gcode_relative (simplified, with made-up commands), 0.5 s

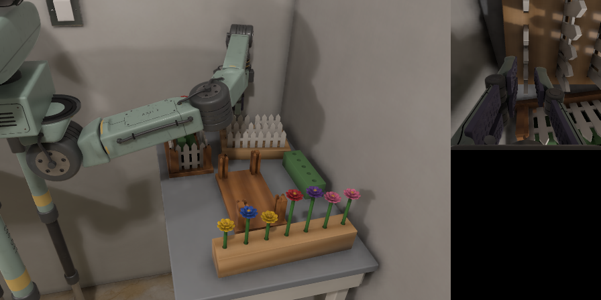R 736 321 126, 0 0 -100, -17 -99 0, 20. Camera 432 -716 662, 21 81 -55, 97 -23 3

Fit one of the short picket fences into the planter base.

G91 G1 X0.2 Y0.5 Z-33.7
